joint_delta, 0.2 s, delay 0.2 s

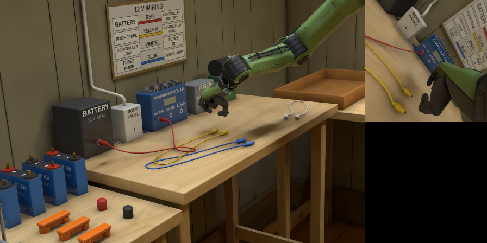R joints -1 47 92 -100 70, 343 -563 60, -34 -16 -92, 18 -98 10, 13, tips 17 27 106, 17 67 107, 6 44 74, -10 40 66. Torso joints 787. Base. Camera 1602 653 530, -65 -71 -27, -73 68 -6

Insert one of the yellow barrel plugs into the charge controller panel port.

R487496490520508500t500500500i500499500m500500500r500500500 B500500500
